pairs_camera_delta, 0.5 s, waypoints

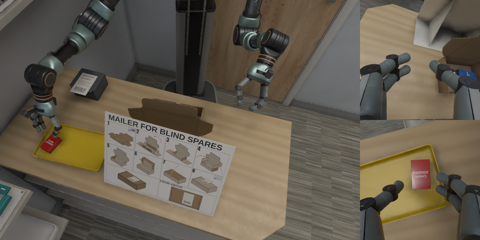R -509 42 937, -20 80 57, -89 -40 24, 53, tips 0 -36 145, 12 35 147, -12 35 147. L 241 -58 877, -37 91 16, -93 -36 -11, 31, tips 0 24 145, 12 -24 146, -12 -23 147. Base. Camera 905, 1 -53 -84

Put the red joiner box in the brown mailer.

R: position x=-5 y=+35 z=+43 rotation rx=+3.2 ry=+1.3 rz=-0.5 grip=-1 thumb thumb_x=+0 thumb_y=+0 thumb_z=+0 index index_x=+0 index_y=+0 index_z=+0 middle middle_x=+0 middle_y=+0 middle_z=+0 | L: position x=+0 y=+1 z=+0 rotation rx=+0.1 ry=+0.0 rz=+0.1 grip=-1 thumb thumb_x=+0 thumb_y=-1 thumb_z=+0 index index_x=+0 index_y=+0 index_z=+0 middle middle_x=+0 middle_y=+1 middle_z=+0 | base forward=+0 left=+0 turn_left=+0.0
